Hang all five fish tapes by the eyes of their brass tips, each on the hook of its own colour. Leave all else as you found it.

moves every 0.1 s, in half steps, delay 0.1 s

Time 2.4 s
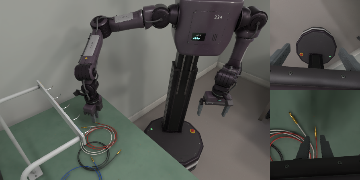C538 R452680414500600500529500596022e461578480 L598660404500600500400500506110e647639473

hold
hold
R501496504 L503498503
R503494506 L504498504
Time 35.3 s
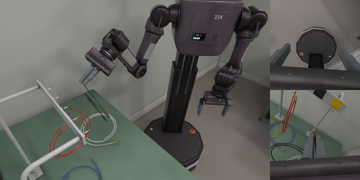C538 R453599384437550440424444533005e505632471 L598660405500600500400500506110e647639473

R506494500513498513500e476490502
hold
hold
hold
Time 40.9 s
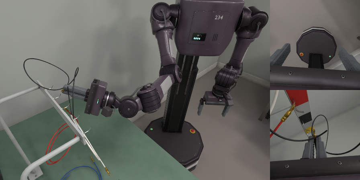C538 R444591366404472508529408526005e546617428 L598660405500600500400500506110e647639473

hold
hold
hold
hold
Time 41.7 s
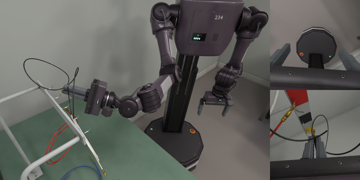C538 R444591366404472508529408526005e546617428 L598660405500600500400500506110e647639473

hold
hold
L486500486493506504500
L467504468484514507500
L445506448477522509500
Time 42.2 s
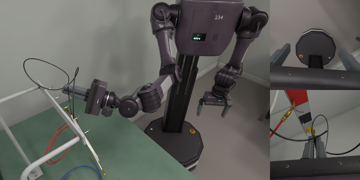C538 R444591366404472508529408526005e546617428 L595661401497600495401498511110e647639472

L426506433470528513500
L416504425465532516500
L412502424462536519500
L409498424462536519500
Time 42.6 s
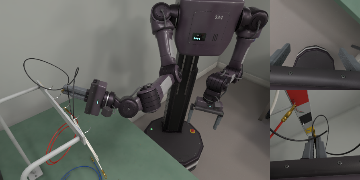C538 R444591366404472508529408526005e546617428 L577662385483595473407493536110e643638464

L406492427459538519500
L408488428456540519500
L411488431455540517500
L416484434453540519500
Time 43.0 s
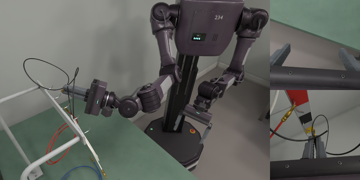C538 R444591366404472508529408526005e546617429 L556660369461580454422498563110e642636455

L420478435452542520500
L423474438449542520500
L429468444449542520500
L433460454448542521500
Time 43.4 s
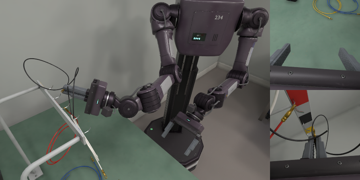C538 R444591366404472508529408526005e546617429 L538655355435554446445515582110e642633445

L433454465446542523500
L436448479451540524500
L441444495456538524500
L449448509466532523500
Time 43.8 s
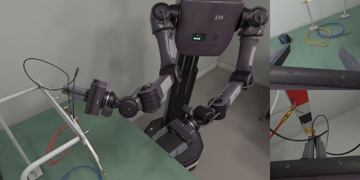C538 R444591366404472508529408526005e546617429 L524645350413521456466539586110e639627434

L459454516475526520500
L472464517482518516500
L483474514487512510500
L493486510494506506500
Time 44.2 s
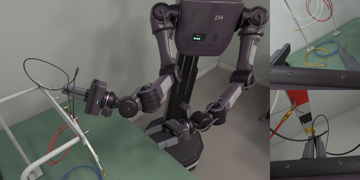C538 R443591366404472508529408526005e546617429 L516637353406505467473548584110e635623429

hold
hold
hold
R509482511508498500500
R516468518520496500500
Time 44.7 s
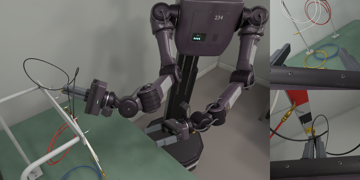C538 R444590366404472508529408525005e546618430 L516637353405504468474548584110e635623429

R516474515534492500500
R510486510548490503500
R506492506557488505500
R504494504557486505500
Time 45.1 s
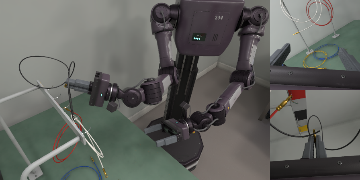C538 R446586368405471493529404498005e544627441 L516637353405504468474548584110e635623429

R506494503557488508500e464534557
R507496504557488511500 L501498501
R507496504555488512500
R507496504555490515500
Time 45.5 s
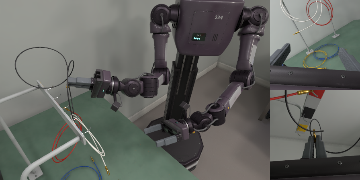C538 R447586369408473471537416461005e536634454 L516637353405504468474548584110e635623429

R507496504555490518500
R506498506554490520500
R506500506552492521500
R506500506554494522500
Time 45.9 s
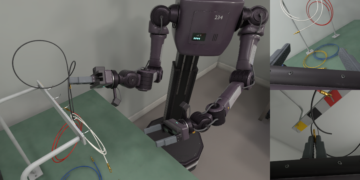C538 R448586369415477453551445434005e528637466 L516637353405504468474548584110e635623429

R506498506552494524500
R506498506551494525500
R506500506552494527500
R504500507551494528500e448492536
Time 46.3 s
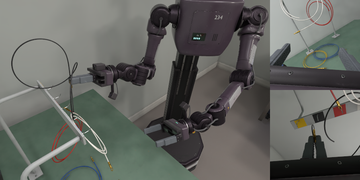C538 R449586370421483441561485422005e518637475 L516637353405504468474548584110e635623429

R504498507551494528500e448488533
R504500507551496528500e452486529
R507500507550496529500
R507500507548496531500
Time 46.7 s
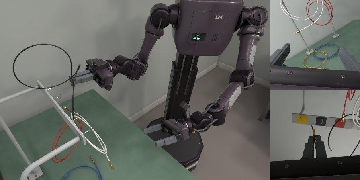C538 R449587371426492433562530428005e508634483 L516637353405504468474548584110e635623429

R504502507550496529500
R504500507550496529500
R506500508548494531500
R506502508548494531500
